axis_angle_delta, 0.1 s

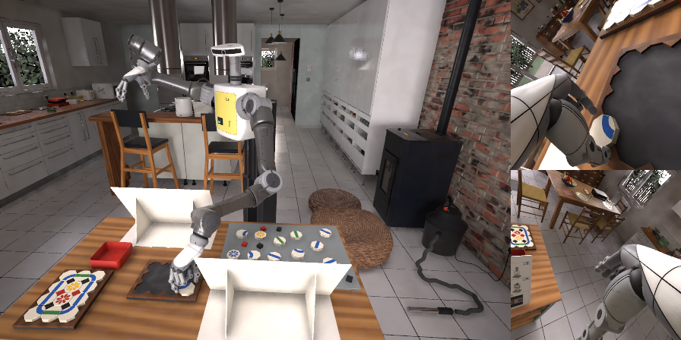R 550 -119 1444, 0 0 -100, 100 0 0, 104, tips 9 -10 133, 25 112 135, 7 113 135, -11 113 131. L 643 565 891, 0 13 -99, -99 -14 -2, 37, tips 13 -14 134, 16 -87 136, 7 -47 75, -11 -44 67. Base. Camera 893 1291 1609, -56 -74 -37, -80 60 1

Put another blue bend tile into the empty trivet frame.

right position: 0.0 0.0 0.0
left position: -0.8 -0.1 1.6; rotation: -0.02 0.03 -1.00 2.0; gripper: 3.7; thumb: 0.0 0.0 0.0; index: 0.0 0.0 0.0; middle: 0.0 0.0 0.4; ring: 0.0 0.1 0.4
base: 0.0 0.0 0.0
